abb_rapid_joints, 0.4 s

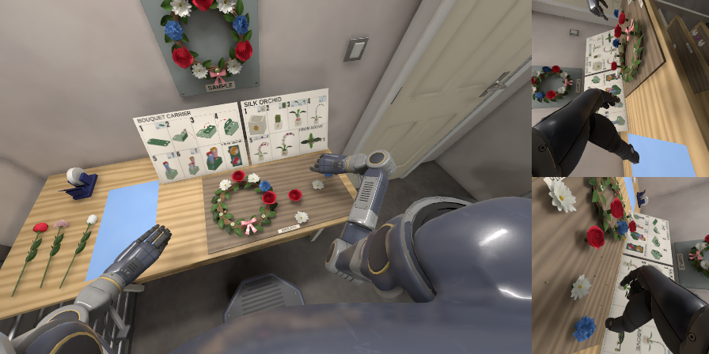R joints 41 16 1 91 49 -91 -120, 480 -366 118, 58 -17 -80, 29 96 1, 47, tips 15 4 125, 15 90 126, 6 43 74, -10 40 66, -21 39 59. L joints 13 -30 33 124 70 -72 -123, 324 290 135, 64 24 -73, -44 89 -9, 96, tips 15 12 123, 21 -106 124, 4 -106 125, -13 -107 122, -28 -104 102. Torso joints 708. Base. Head -15 55. Camera 102 -19 709, 55 -15 -82, -26 -97 0
T_ROB_R: MoveAbsJ [41.2,16.4,1.1,90.6,48.6,-90.8,-119.8], vmax, fine, tool0;
T_ROB_R: g_MoveTo 47.2;
T_ROB_R: Set_thumb [15.0,4.3,124.5];
T_ROB_R: Set_index [14.7,89.7,125.9];
T_ROB_R: Set_middle [6.2,43.2,74.2];
T_ROB_R: Set_ring [-10.0,40.0,65.9];
T_ROB_R: Set_little [-21.5,39.2,59.3];
T_ROB_L: MoveAbsJ [13.1,-30.4,32.8,123.7,69.7,-72.3,-122.6], vmax, fine, tool0;
T_ROB_L: g_MoveTo 96.0;
T_ROB_L: Set_thumb [15.1,12.0,123.1];
T_ROB_L: Set_index [21.1,-105.7,124.2];
T_ROB_L: Set_middle [4.0,-106.2,125.3];
T_ROB_L: Set_ring [-12.5,-106.9,121.5];
T_ROB_L: Set_little [-28.1,-104.4,102.2];
Set_torso [708.4];
Set_base [0.0,0.0,0.0];
Set_head [-15.1,55.0];

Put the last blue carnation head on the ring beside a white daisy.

T_ROB_R: MoveAbsJ [44.3,22.2,3.3,78.4,50.1,-85.8,-129.3], vmax, fine, tool0;
T_ROB_R: g_MoveTo 46.9;
T_ROB_R: Set_thumb [15.0,4.4,124.6];
T_ROB_R: Set_index [14.8,89.9,125.8];
T_ROB_R: Set_middle [6.2,43.2,73.6];
T_ROB_R: Set_ring [-10.0,40.6,65.1];
T_ROB_R: Set_little [-20.8,39.1,58.7];
Set_base [0.1,0.1,0.0];
